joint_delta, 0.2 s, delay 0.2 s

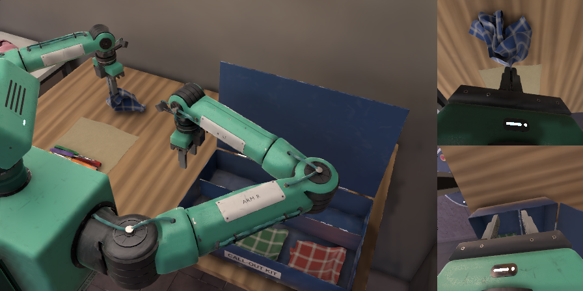R joints 89 43 -81 121 -87 95 -12, 477 -141 186, 1 4 -100, 100 1 1, 50. L joints 86 40 -83 77 86 -93 20, 701 287 138, 1 -1 -100, -28 -96 0, 3. Torso joints 591. Base. Camera -251 -576 1041, 65 31 -69, 43 -90 1

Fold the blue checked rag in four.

R471533530503512440469500 L539495522504520447422503 B500500500
